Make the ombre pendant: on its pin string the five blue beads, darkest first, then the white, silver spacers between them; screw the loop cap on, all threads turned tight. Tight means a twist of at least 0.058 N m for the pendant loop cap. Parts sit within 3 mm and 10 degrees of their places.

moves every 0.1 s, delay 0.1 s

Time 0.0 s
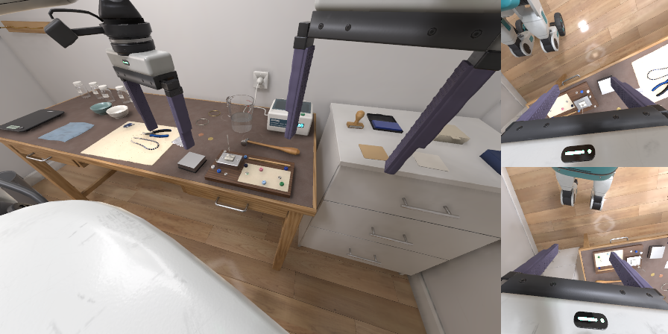C544 R529536300500600500417500556128e574481241 L449556339500600500417500556128e386501299

hold
B500500496
B500500484
B500500468
L501500500 B500500454
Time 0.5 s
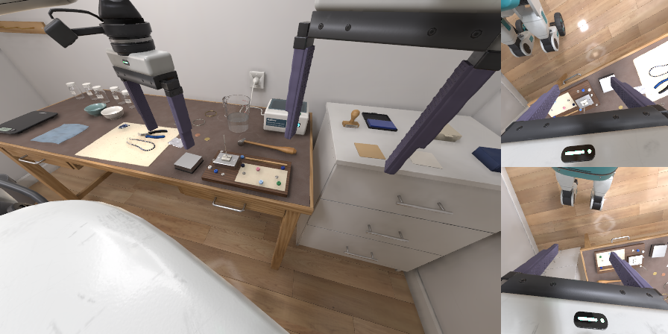C544 R531536299500600500419500558128e575481239 L453556340500600500419500558128e389501302

R501500500 L502500500 B500500443
R501500499 B500500436
B500500432
B500500432
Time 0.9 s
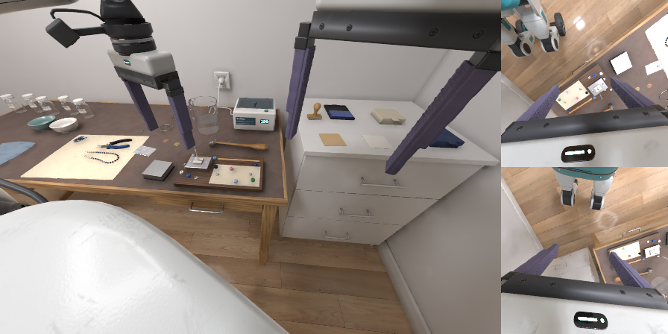C543 R538538295500600500420500560128e580483234 L460558338500600500420500560128e396503301

R500500500 B500500436
B500500444
B500500455
B500500468
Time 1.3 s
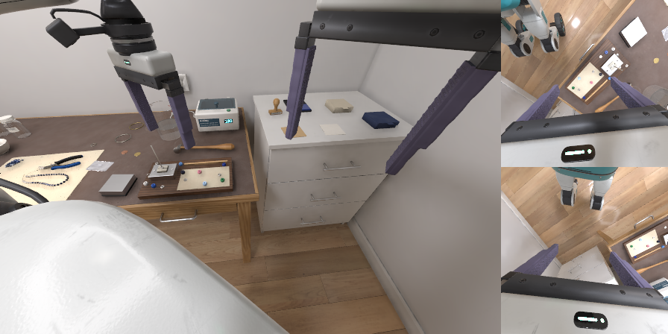C543 R534537299500600500419500558128e578482238 L456556339500600500419500558128e392501301

R499500500 L499500500 B500500484
R499500501 L498500500
hold
R499500500
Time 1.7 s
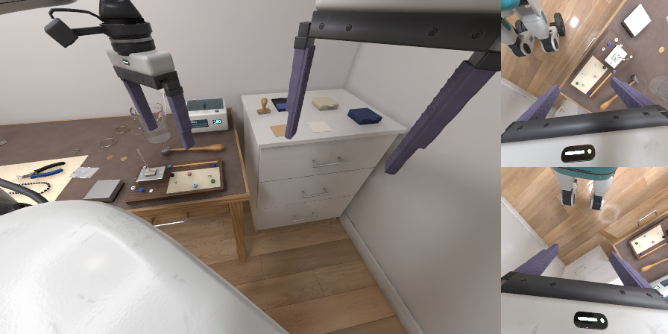C543 R532538299500600500417500555128e577483241 L452557337500600500417500555128e390503297

hold
hold
hold
L498500503500498500500
L494501507500495500500
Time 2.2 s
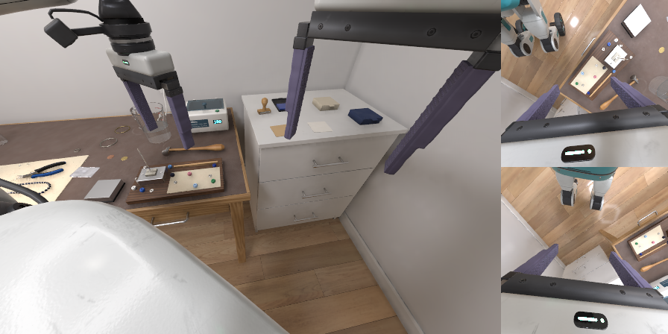C543 R532538299500600500417500555128e577483240 L452557338500600500416500554128e390503297

L489502512500490500500
L485502517500486500500
L483501521500483500500
L482502523500482500500
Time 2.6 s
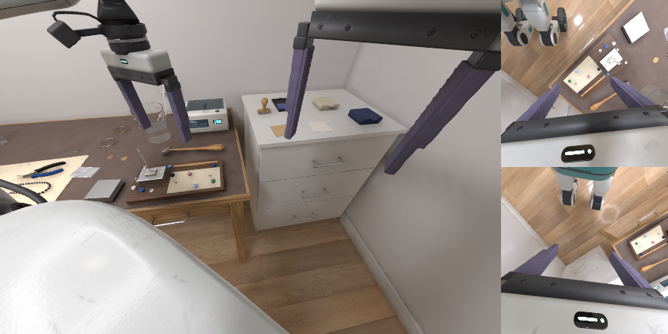C543 R532538299500600500417500555128e577483240 L446558345501600500407501537128e389504297

L481503523500482501500
L481502523501482501500
L481502523501482500500
L482502521500483500500
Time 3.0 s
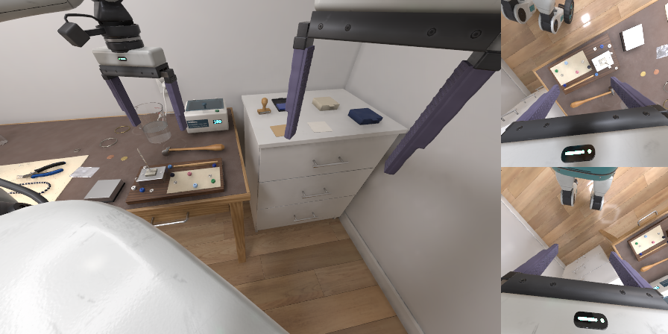C543 R532538299500600500417500555128e577483240 L437559355501600500400501509128e390504298

L485502519500485501500
L488501517501488501500
L490501513501490500500
L491501510501492500500
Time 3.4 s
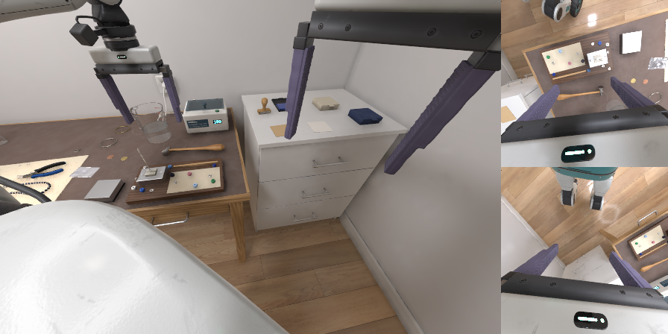C543 R532538299500600500417500556128e577483240 L431560362500600500401500489128e391503300

L494501507501495500500
L497500504500497500500
hold
L500500500
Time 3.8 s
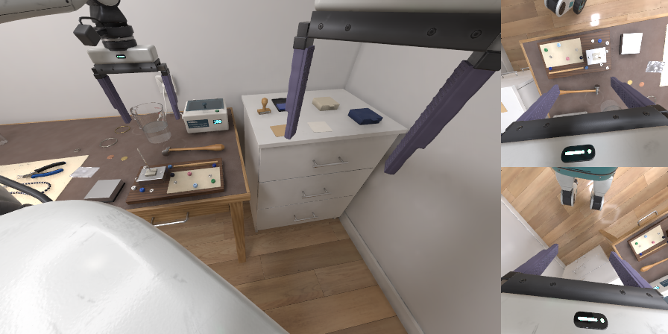C543 R532538299500600500417500555128e577483240 L430560364501600500401501484128e392503300

hold
hold
hold
L500502499500502500460
L501505498500505500460
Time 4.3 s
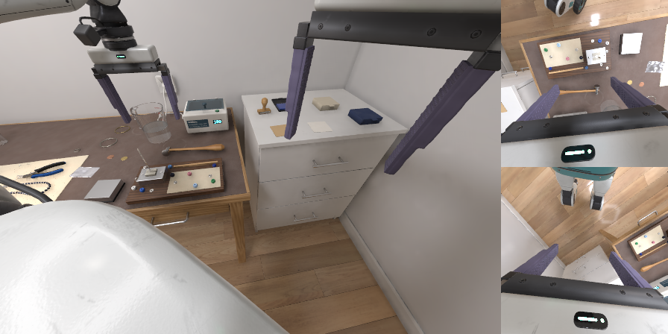C543 R532538299500600500417500555128e577483240 L430560364500600500401500485128e391503300

L501509497500509500460
L501513495500513500500
L502515494500516500500
L503517493500517500460
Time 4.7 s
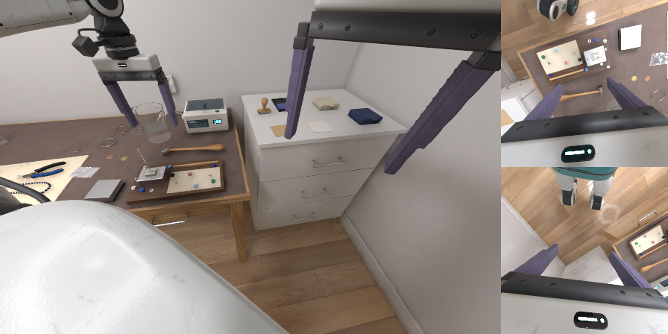C543 R532538299500600500417500555128e577483240 L430565362501600500400501504089e389508300

L502517493500517500460
L502517493500518500460
L502517493500518501474e495511499
L502517493500517500500e496508498
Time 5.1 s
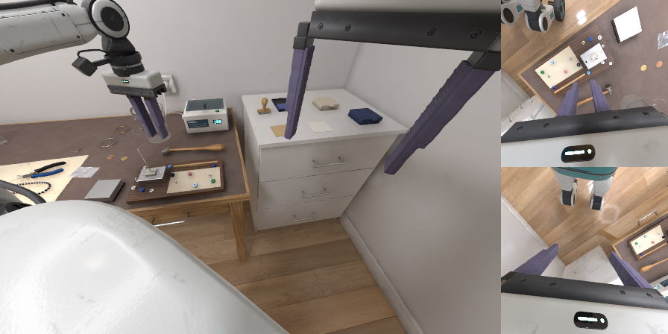C543 R532538299500600500417500555128e577483240 L432573359500600500405500531024e386514300

L502517493500517500500
L502517493500518500500
L502517493500518500500
L501517493499517500500
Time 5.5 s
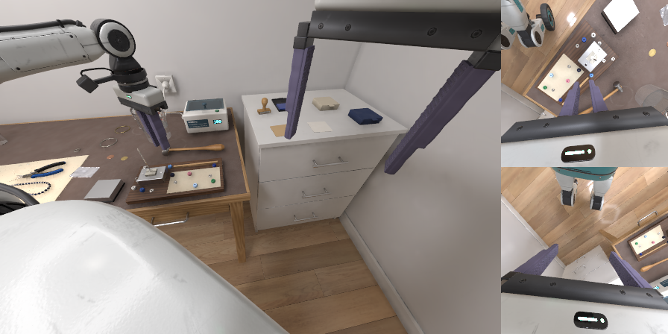C543 R532538299500600500417500555128e577483240 L432581356500600500417500555024e384517298

L502517494500517500500
L502517493500517500500
L502516493500517500500
L502515494500516500500
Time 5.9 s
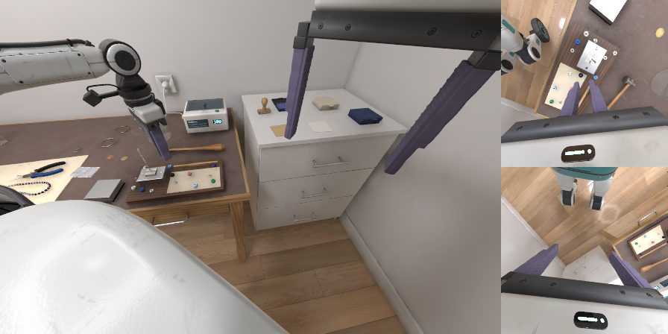C543 R532538299500600500417500555128e577483240 L433588353500600500434500575024e383517297

L501515495500513500500
L501515495500511500500
L501516497500509500500
L501516498500506500500
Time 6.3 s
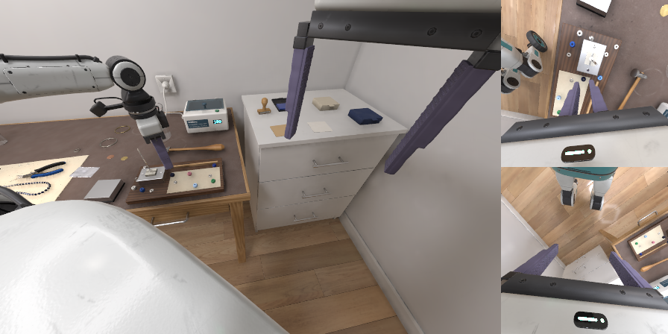C543 R532538299500600500417500555128e577483240 L434595351500600500449500586024e383518296

L501513498500503500500
L500508499500501500500
L500504500
hold
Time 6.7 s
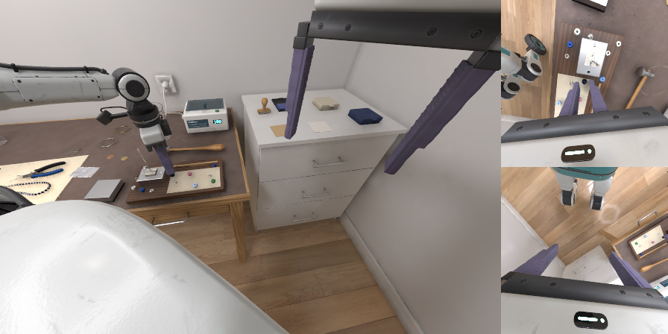C543 R532538299500600500417500555128e577483240 L434599351500600500451500587024e383518297

hold
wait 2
L499504500
L499509500
L500512500
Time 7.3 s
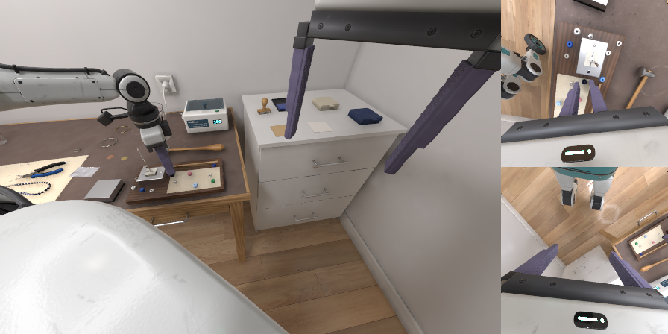C543 R532538299500600500417500555128e577483240 L434601351500600500451500587024e383519297

L500512501
L500509500
L500505500
L500502500
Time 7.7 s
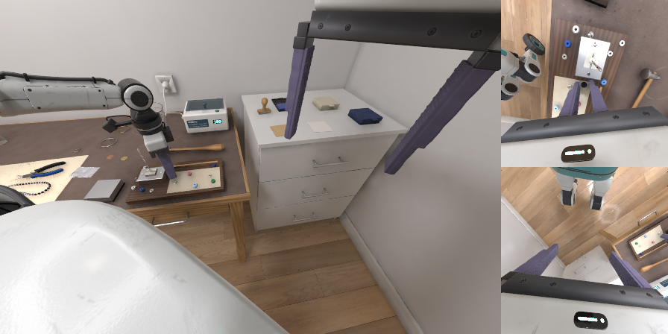C543 R532538299500600500417500555128e577483240 L434605351500600500451500587024e383520298

hold
L500500500
L500500500500500500486
hold
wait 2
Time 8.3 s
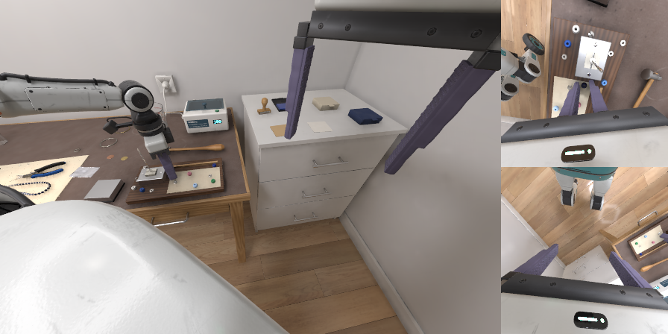C543 R532538299500600500417500555128e577483240 L434605351500600500451500587022e383520298

hold
hold
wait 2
L500494500
L500487500
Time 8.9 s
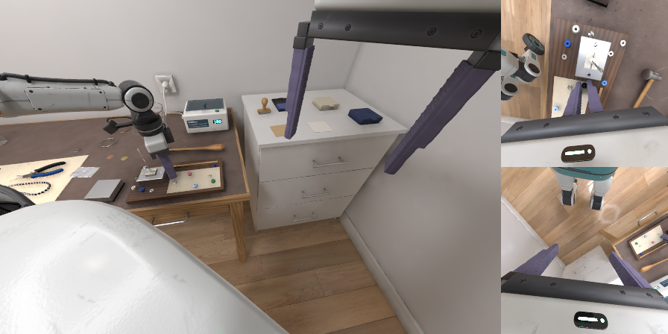C543 R532538299500600500417500555128e577483240 L434604351500600500451500587014e383520298

L500476500
L498465500
L496457500
L494454499
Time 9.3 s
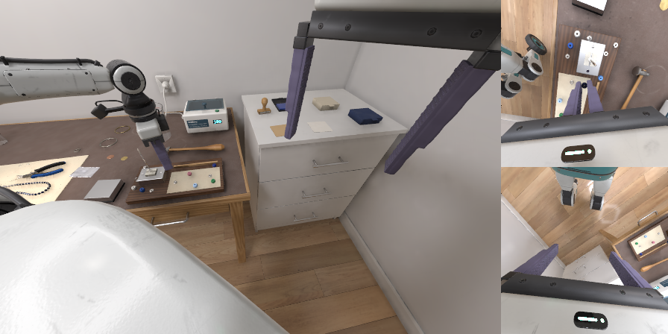C543 R532538299500600500417500555128e577483240 L433590351500600500451500587014e383516295

L493456499
L491461499
L483472498
L477483497
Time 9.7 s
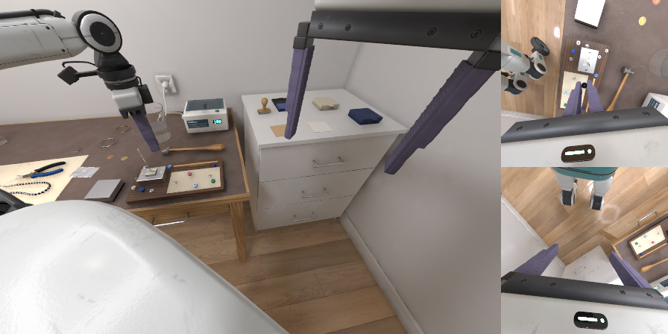C543 R532538299500600500417500555128e577483240 L428573350500600500451500587014e382512291

L476493497
L479500498
L486502499
L492501499
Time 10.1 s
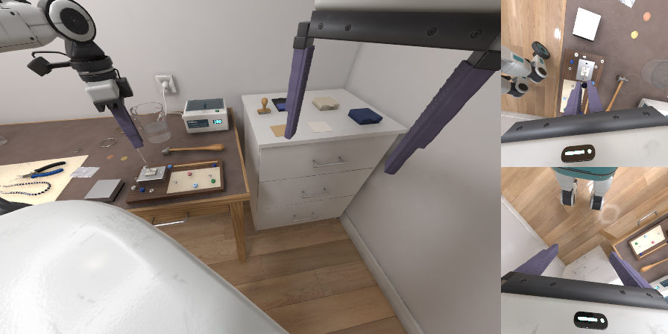C543 R532538299500600500417500555128e577483240 L419572349501600500451500587014e380509285

L496500500
hold
L500500500
hold
hold
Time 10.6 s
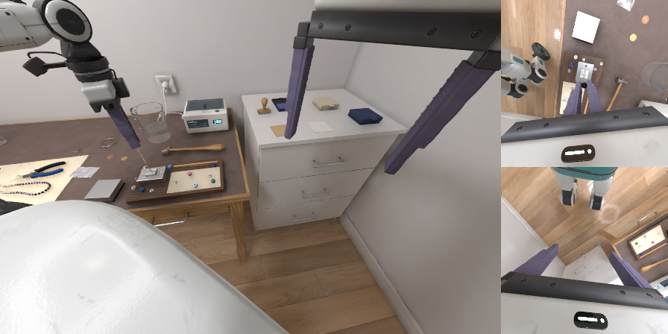C543 R532538299500600500417500555128e577483240 L418572349500600500451500587014e380509284

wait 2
L500501500
L499502500
L499504500
L499504500
L500505500
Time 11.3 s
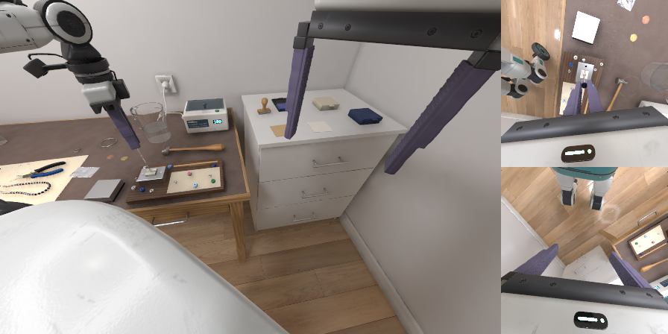C543 R532538299500600500417500555128e577483240 L418573349500600500451500587014e380509284

L500505500
L500505500
L500505500
hold
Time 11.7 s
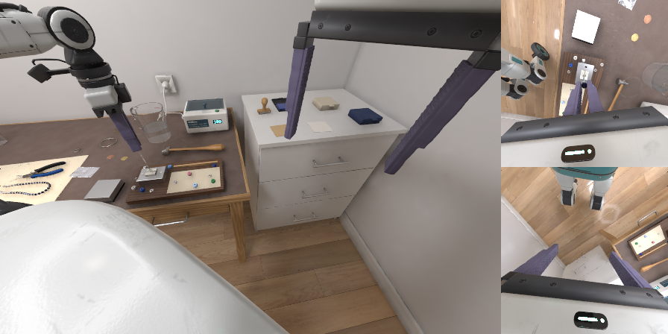C543 R532538299500600500417500555128e577483240 L418575349500600500451500587014e380510284

L500502500
hold
hold
hold
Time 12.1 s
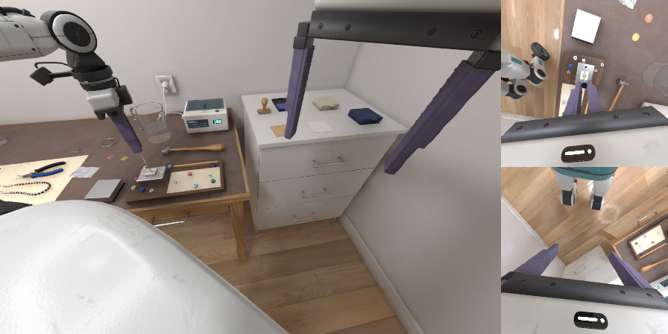C543 R532538299500600500417500555128e577483240 L418576349500600500451500587014e380510284

L500505500
L500512500
L500521500
L500528500
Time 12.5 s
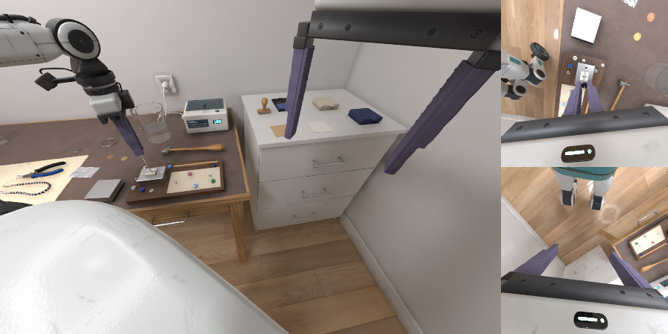C543 R532538299500600500417500555128e577483241 L418581349500600500451500587014e380510284

L500530500
L500528500
L500523500
L500517500
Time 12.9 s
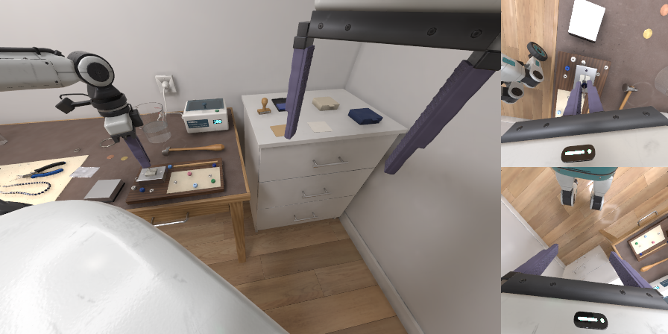C543 R532538299500600500417500555128e577483240 L418593349500600500451500587014e380512286

L500512500
L500507500500500500510
L500503500500500500507
hold
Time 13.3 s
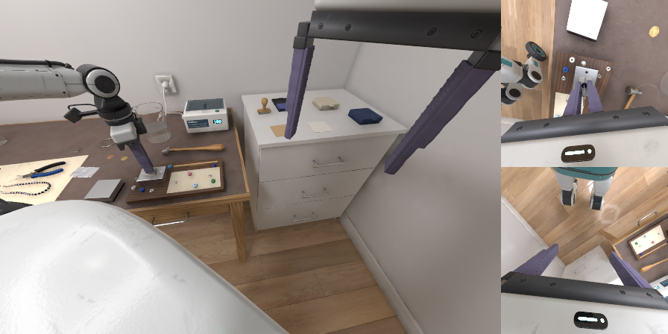C543 R532538299500600500417500555128e577483240 L418597349500600500451500587014e380513286

hold
hold
hold
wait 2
L500493500
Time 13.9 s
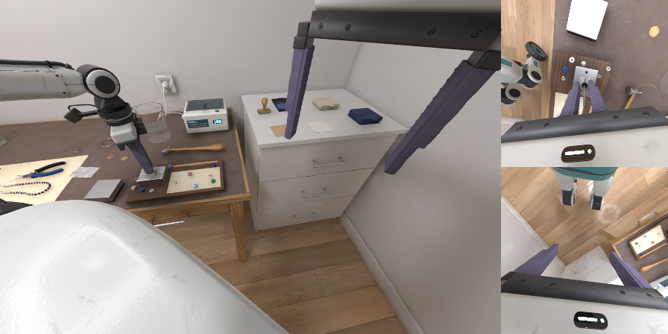C543 R532538299500600500417500555128e577483240 L418597349500600500451500587021e380513286

L500484500
L500471500
L500461500
L500458500
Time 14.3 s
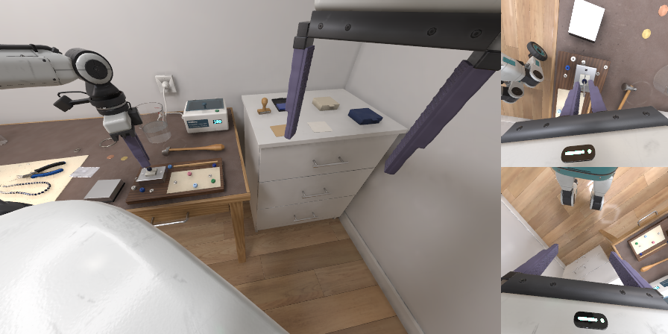C543 R532538299500600500417500555128e577483240 L418585349500600500451500587021e380511284

L500462499
L502471492
L505482483
L507498475
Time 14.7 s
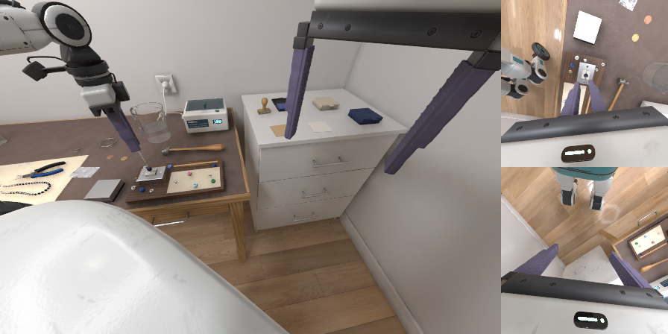C543 R532538299500600500417500555128e577483240 L419572345500600500451500587021e380508281

L508512472
L506529478
L504540488
L502542494
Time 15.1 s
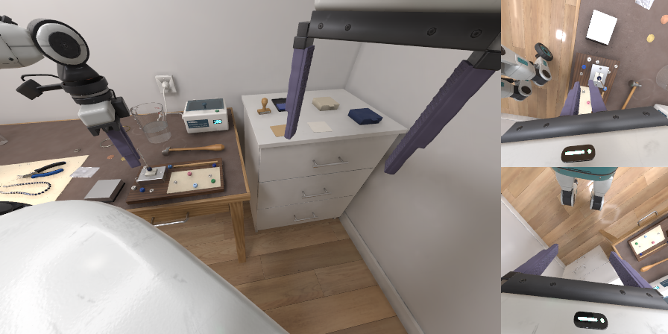C543 R532538299500600500417500555128e577483241 L422583336500600500451500587021e378507275

L501537495
L501530496
L501523498
L500515499
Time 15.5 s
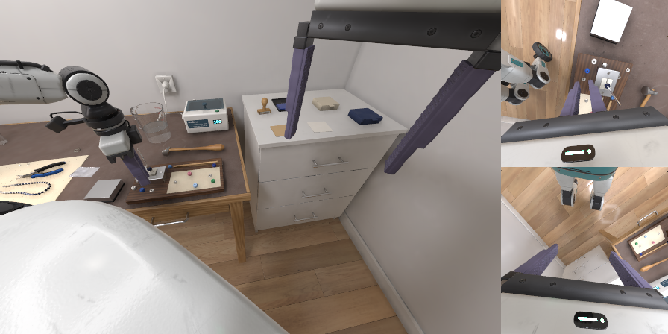C543 R532538299500600500417500555128e577483241 L422597335500600500451500587021e378509277

L500509500
hold
hold
hold
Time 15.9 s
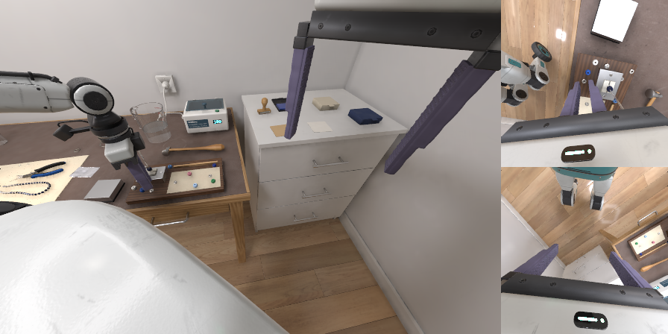C543 R532538299500600500417500555128e577483240 L422599335500600500451500587021e378509278

hold
L500500500
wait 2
L500506500
L499512500
L499514499
L500513500
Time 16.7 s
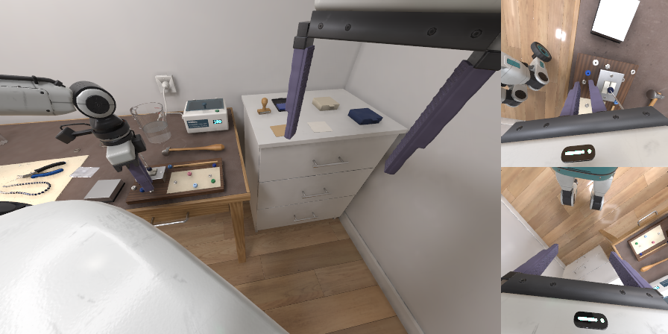C543 R532538299500600500417500555128e577483241 L422603335500600500451500587021e378510279

L500510500
L500506500
L500503500
hold
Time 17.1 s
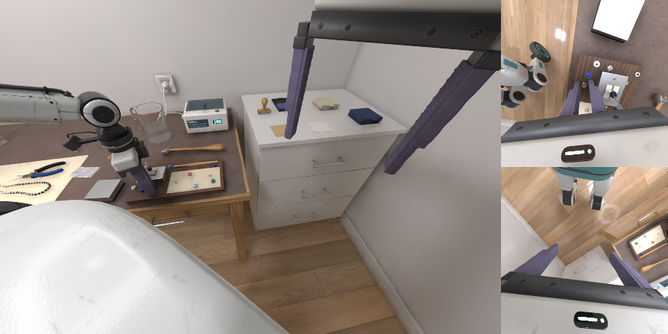C543 R532538299500600500417500555128e577483240 L422606334500600500451500587021e378510280

L500500500
L500500500500500500487
hold
hold
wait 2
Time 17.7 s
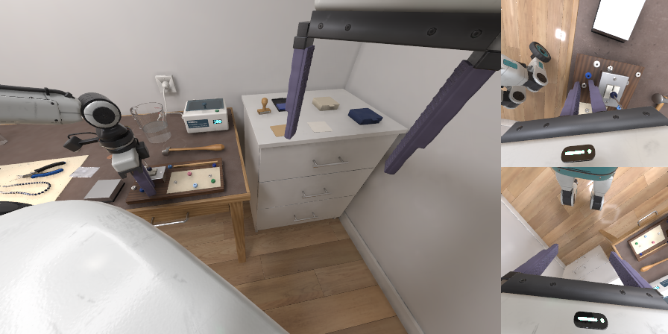C543 R532538299500600500417500555128e577483240 L422607334500600500451500587011e378510280

hold
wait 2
L500493500
L500485500
L500474500500498500500
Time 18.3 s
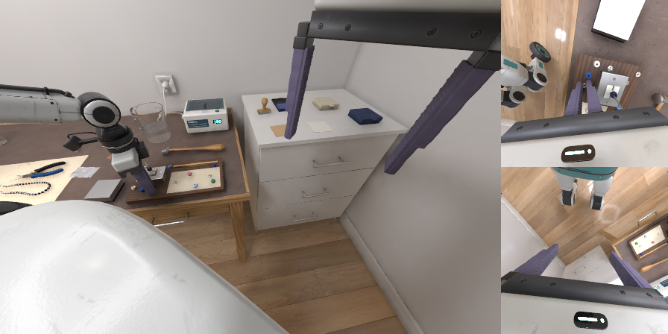C543 R532538299500600500417500555128e577483240 L422604335500600500451500587011e378510279

L500464501500495500500
L499461503500490500500
L499462504500485500500
L499464504499483500500
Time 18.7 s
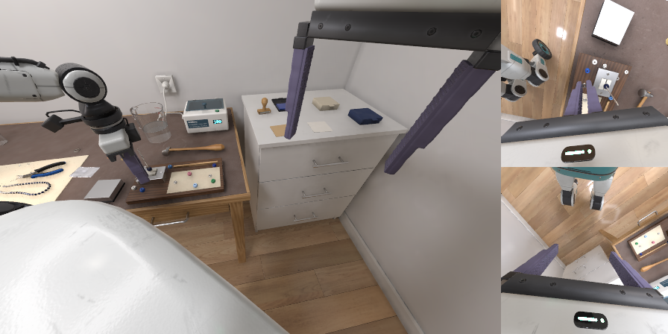C543 R532538299500600500417500555128e577483241 L422589335500600501442500581011e379507275

L498465505499482500500
L497470509500482500500
L497477513500483500500
L496487517500485500500
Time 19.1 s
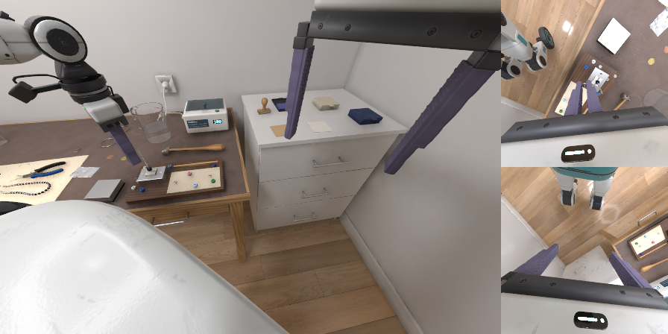C543 R532538299500600500417500555128e577483240 L421575338500600500422500562011e380504276

L495495520500488500500
L494499519500490500500
L495501516500492500500
L497501511501495500500
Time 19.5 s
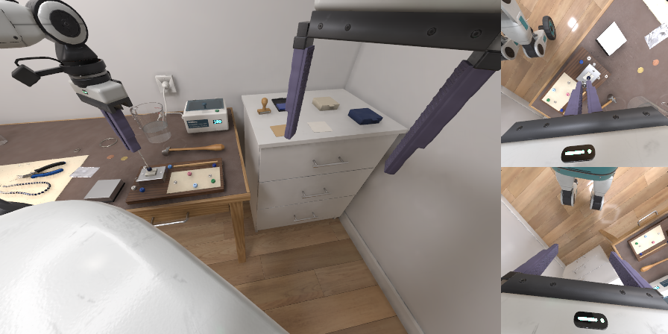C543 R532538299500600500417500555128e577483240 L419572346500600499413501549011e381504281

L498501507501497500500
hold
hold
hold
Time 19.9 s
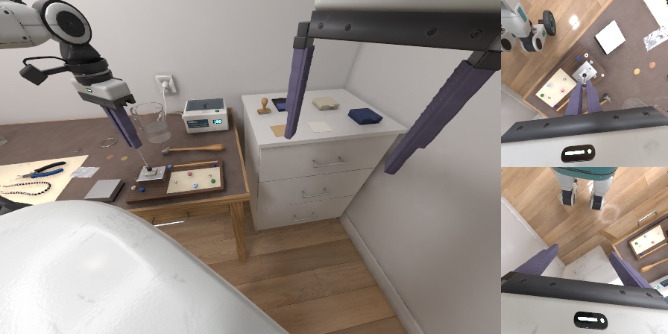C543 R532538299500600500417500555128e577483240 L418572349501600500410500544011e382505283

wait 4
L500501500
L501502500
L501504500
L500505500
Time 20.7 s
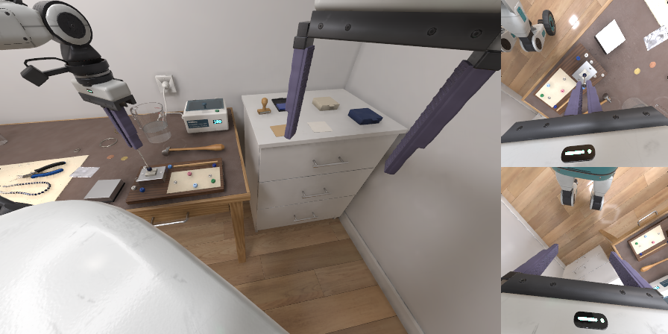C543 R532538299500600500417500555128e577483240 L418573349500600500410500544011e382505283

L500505500e501497500
L500504500
L500504500
L500505500
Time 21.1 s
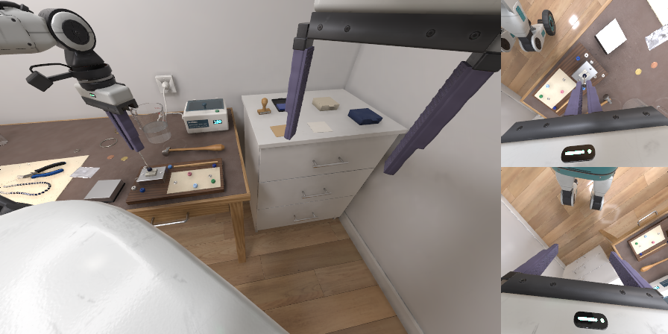C543 R532538299500600500417500555128e577483241 L418576349500600500410500544011e382505283

hold
L500502500
hold
hold
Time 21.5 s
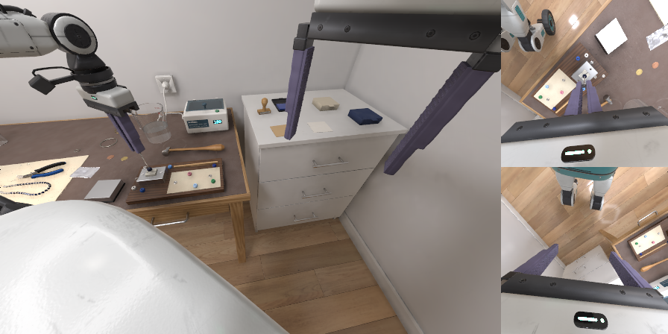C543 R532538299500600500417500555128e577483241 L418577349500600500410500544011e382505283

hold
L500505500
L500511500
L500519500
L500524500
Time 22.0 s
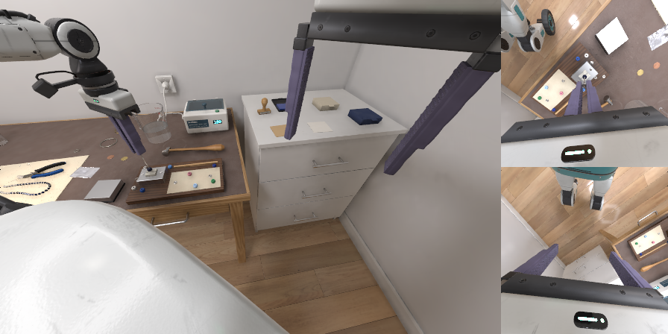C543 R532538299500600500417500555128e577483241 L418580349501600500410500544011e381506284

L500526500
L500524500
L500520500
L500515500
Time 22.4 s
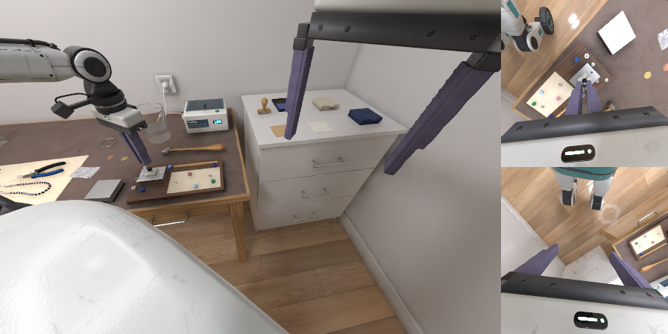C543 R532538299500600500417500555128e577483240 L418591349501600500410500544011e381508285

L500510500
L500506500500500500513
hold
hold
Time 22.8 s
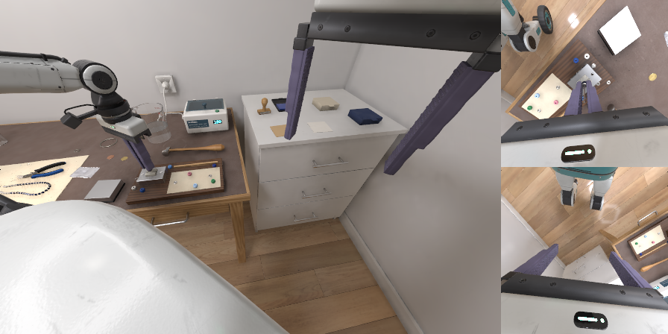C543 R532538299500600500417500555128e577483240 L418595349500600500410500544011e381509286

hold
hold
hold
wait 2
L500494500
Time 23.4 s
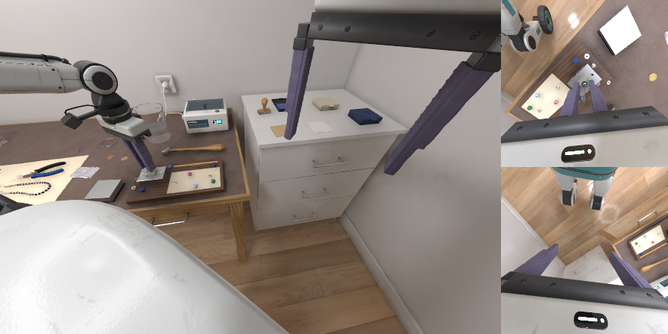C543 R532538299500600500417500555128e577483240 L418595349500600500410500544024e381509286

L500486500
L500474500
L500464500
L500461500
